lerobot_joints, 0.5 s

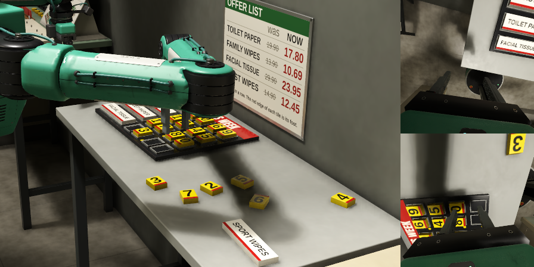R joints 87 61 -90 121 87 -87 -22, 491 -275 79, 1 2 -100, -99 15 -1, 49. L joints 92 53 -84 120 -85 96 52, 489 221 152, -1 -1 -100, -27 -96 1, 80. Torso joints 601. Base. Camera -607 -1459 695, 66 66 -37, 71 -70 2
{"right_j1.pos": 87.2, "right_j2.pos": 60.8, "right_j3.pos": -90.3, "right_j4.pos": 120.6, "right_j5.pos": 87.5, "right_j6.pos": -86.8, "right_j7.pos": -21.7, "right_grip.pos": 44, "left_j1.pos": 91.9, "left_j2.pos": 52.6, "left_j3.pos": -83.9, "left_j4.pos": 120.1, "left_j5.pos": -84.9, "left_j6.pos": 95.7, "left_j7.pos": 52.5, "left_grip.pos": 73, "t1.pos": 601.1, "forward.pos": 0.0, "left.pos": 0.0, "turn_left.pos": 0.0}

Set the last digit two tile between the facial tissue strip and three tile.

{"right_j1.pos": 83.9, "right_j2.pos": 83.7, "right_j3.pos": -90.4, "right_j4.pos": 123.1, "right_j5.pos": 86.3, "right_j6.pos": -84.2, "right_j7.pos": -45.6, "right_grip.pos": 44, "left_j1.pos": 91.6, "left_j2.pos": 52.5, "left_j3.pos": -84.2, "left_j4.pos": 120.1, "left_j5.pos": -85.4, "left_j6.pos": 95.4, "left_j7.pos": 52.4, "left_grip.pos": 73, "t1.pos": 604.8, "forward.pos": 0.0, "left.pos": 0.0, "turn_left.pos": 0.0}
